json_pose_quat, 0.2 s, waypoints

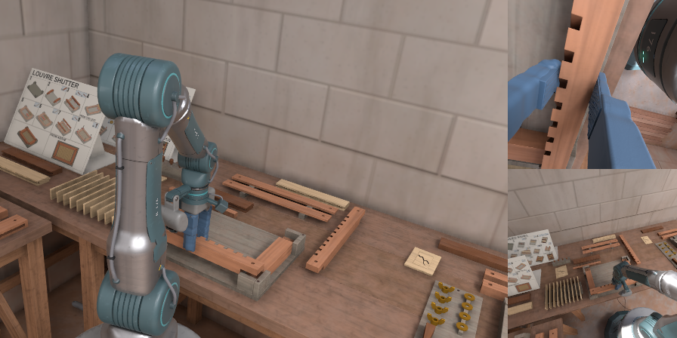R 330 -11 64, -1 2 -100, -94 33 2, 35. Base. Camera -662 -289 761, 90 13 -42, 18 -98 10
{"arm": {"position": [0.330, -0.011, 0.064], "rotation": [0.001, -0.580, 0.815, 0.011], "gripper": 0.035}, "base": [0.000, 0.000, 0.000]}

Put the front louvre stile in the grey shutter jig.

{"arm": {"position": [0.334, -0.011, 0.062], "rotation": [0.011, -0.580, 0.814, 0.013], "gripper": 0.024}}
